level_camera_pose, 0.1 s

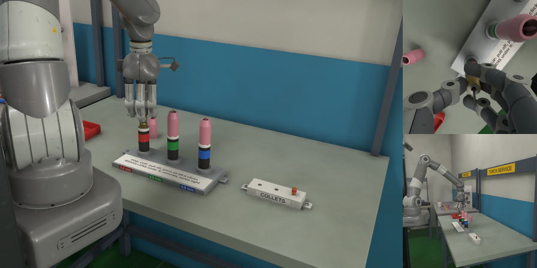R -154 423 1073, 0 100 0, 3 0 -100, 15, tips 0 -15 174, 30 0 171, 0 24 179, -30 0 172. Camera 570, 1 41 91, 100 -3 0
R462606518500600500503500400015t500500500i500500500m500500500r500500500

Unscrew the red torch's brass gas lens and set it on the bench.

R461606518500600500548500412000t500521491i500500501m500474490r500500501
